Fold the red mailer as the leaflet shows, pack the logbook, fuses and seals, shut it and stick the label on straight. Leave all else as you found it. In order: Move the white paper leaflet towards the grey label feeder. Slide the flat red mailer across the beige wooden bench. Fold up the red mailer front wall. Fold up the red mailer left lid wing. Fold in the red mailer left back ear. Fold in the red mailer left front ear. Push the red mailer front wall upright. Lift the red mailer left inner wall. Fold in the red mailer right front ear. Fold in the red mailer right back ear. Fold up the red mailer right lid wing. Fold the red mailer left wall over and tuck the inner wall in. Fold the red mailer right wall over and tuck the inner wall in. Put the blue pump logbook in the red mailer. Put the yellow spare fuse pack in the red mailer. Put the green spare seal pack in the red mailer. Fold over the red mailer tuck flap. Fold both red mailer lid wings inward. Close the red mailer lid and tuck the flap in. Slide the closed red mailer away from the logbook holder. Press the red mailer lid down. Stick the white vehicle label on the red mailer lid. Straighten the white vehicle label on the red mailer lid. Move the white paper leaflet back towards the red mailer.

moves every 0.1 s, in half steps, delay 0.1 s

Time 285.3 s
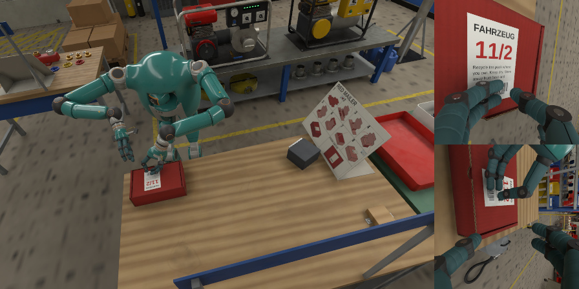C547 R380718435534558426515419443069t500456645i512543647m488542647e287679496 L401730423447581476420443481009t500513645i512488647m488487647e496684475

L500494500
L500484500
L500478500
L502478494
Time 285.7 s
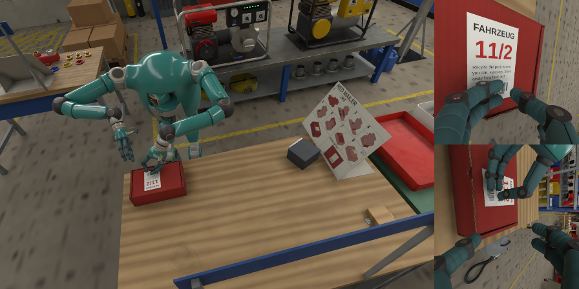C547 R380718435534558426515419443069t500456645i512543647m488542647e287679496 L401729423447582476420443481008t500513645i512488647m488488647e496683475

L507484464
L515490431
L519500415
L517508419
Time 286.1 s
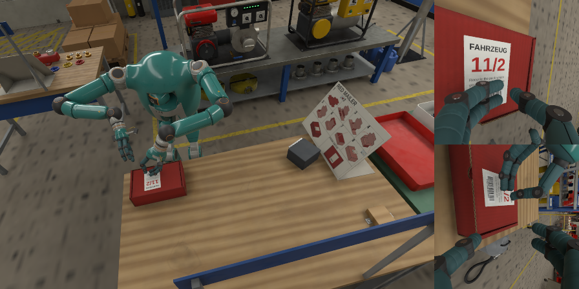C547 R380718435534558426515419443069t500456645i512543647m488542647e287679496 L402725416447581476420443481008t500513645i512488647m488488647e493682474

L510516450
L504520482
L501524498
L500522500
